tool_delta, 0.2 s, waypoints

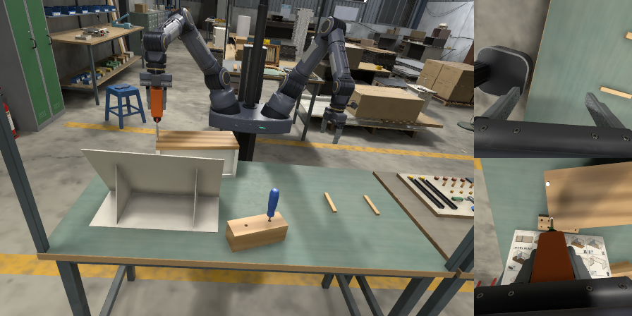R -263 368 985, 4 98 -20, 98 1 22, 42. L 476 480 1135, 0 100 0, 22 0 -97, 104. Base. Camera 682, 5 49 87, 99 -11 0

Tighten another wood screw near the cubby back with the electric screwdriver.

R503500514499500502490 L500500500500500500500
